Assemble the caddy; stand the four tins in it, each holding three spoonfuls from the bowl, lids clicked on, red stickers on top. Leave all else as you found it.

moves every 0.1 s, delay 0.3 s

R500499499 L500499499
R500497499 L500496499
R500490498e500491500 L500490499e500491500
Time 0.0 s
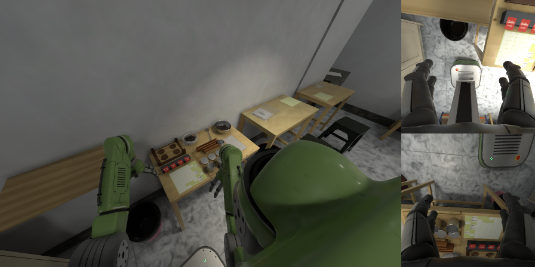C543 R531673335500600500421500438126t518426647i518574647m482574647r482426647e532638263 L428655329500600500578500562126t518574647i518426647m482426647r482574647e444608256 E462543

R500483498e500484500 L500484498e500485500
R500482499e500483500 L500483498e500482500
R500488499e500489501 L500489498e500488500
Re500495500
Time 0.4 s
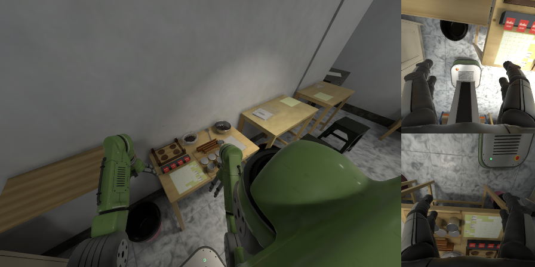C543 R531672335500600500422500438126t518426647i518574647m482574647r482426647e532637263 L428654329500600500578500562126t518574647i518426647m482426647r482574647e444607256 E462543

L500499499
hold
hold
hold
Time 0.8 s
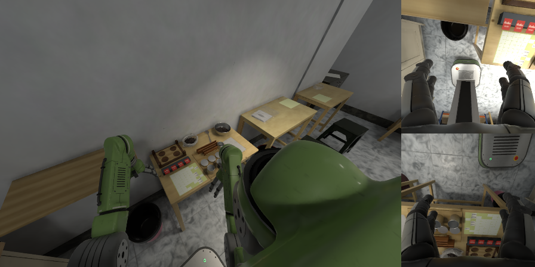C543 R531673335500600500421500438126t518426647i518574647m482574647r482426647e532638263 L428655330500600500578500562126t518574647i518426647m482426647r482574647e444608256 E462543

B501499500
B503494499
B506487499
B509480498
B513473497
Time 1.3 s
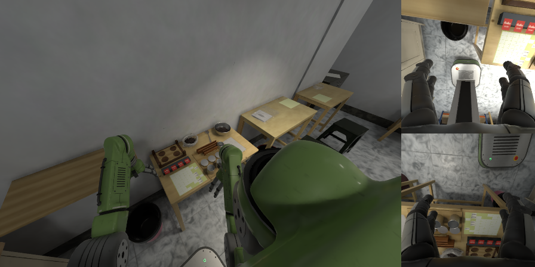C543 R531673335500600500422500438126t518426647i518574647m482574647r482426647e532638263 L428654330500600500578500562126t518574647i518426647m482426647r482574647e444607256 E462543

B516466496
B519460495
B522454495
B524449494
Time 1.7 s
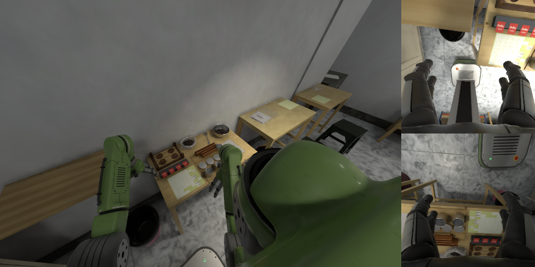C543 R531672336500600500422500438126t518426647i518574647m482574647r482426647e533638264 L428654330500600500578500562126t518574647i518426647m482426647r482574647e445608257 E462543

B526445494
B528442493
B529439493
B529437493
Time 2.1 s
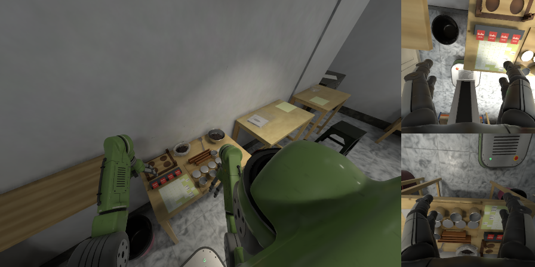C543 R531673335500600500422500438126t518426647i518574647m482574647r482426647e533638264 L428654330500600500578500562126t518574647i518426647m482426647r482574647e444607256 E462543

B530436493
B531435493
B530436493
B530437493
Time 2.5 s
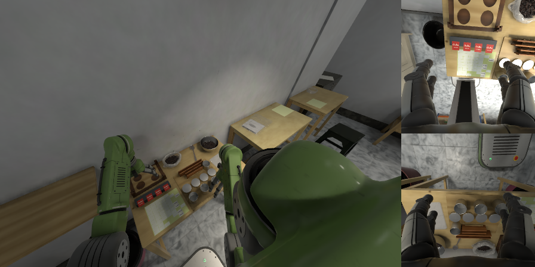C543 R531673335500600500422500438126t518426647i518574647m482574647r482426647e532638263 L428655330500600500578500562126t518574647i518426647m482426647r482574647e444607256 E462543

B529440493
B527443493
B525447494
B523451494
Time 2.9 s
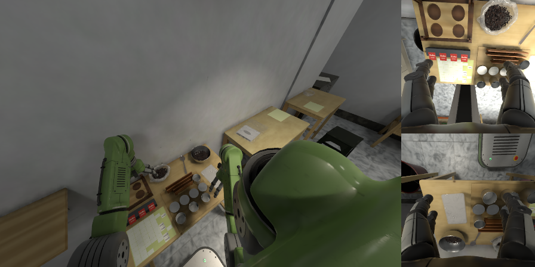C543 R531673335500600500422500438126t518426647i518574647m482574647r482426647e532638262 L428654329500600500578500562126t518574647i518426647m482426647r482574647e444607255 E462543

B521456495
B518462496
B515469496
B512475497
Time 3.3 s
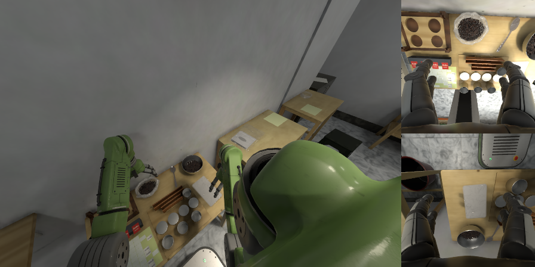C543 R531673334500600500422500438126t518426647i518574647m482574647r482426647e532637262 L427654329500600500578500562126t518574647i518426647m482426647r482574647e444607255 E462543

B509482498
B505489499
hold
hold
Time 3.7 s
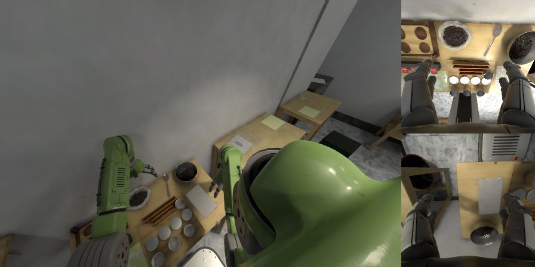C543 R531673334500600500422500438126t518426647i518574647m482574647r482426647e532637262 L427655329500600500578500562126t518574647i518426647m482426647r482574647e444607255 E462543

hold
hold
hold
hold
